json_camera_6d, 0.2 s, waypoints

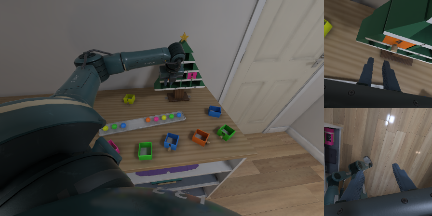R 461 410 97, 0 76 65, 56 54 -63, 60. L 34 -138 654, -10 34 94, 98 -13 15, 20. Base. Head 41 41. Camera 491, 0 -76 -65
{"right": {"position": [0.461, 0.410, 0.097], "rotation": [0.829, -0.361, 0.427, 0.559, 0.539, -0.630], "gripper": 0.060}, "left": {"position": [0.034, -0.138, 0.654], "rotation": [-0.171, -0.932, 0.319, 0.980, -0.128, 0.150], "gripper": 0.020}, "base": [0.000, 0.000, 0.000], "head": [0.716, 0.714]}

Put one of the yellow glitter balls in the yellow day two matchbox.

{"right": {"position": [0.460, 0.410, 0.097], "rotation": [0.829, -0.361, 0.427, 0.559, 0.539, -0.630], "gripper": 0.060}, "left": {"position": [-0.019, -0.108, 0.638], "rotation": [-0.333, -0.867, 0.371, 0.931, -0.240, 0.276], "gripper": 0.035}, "base": [0.000, 0.000, 0.000], "head": [0.716, 0.714]}
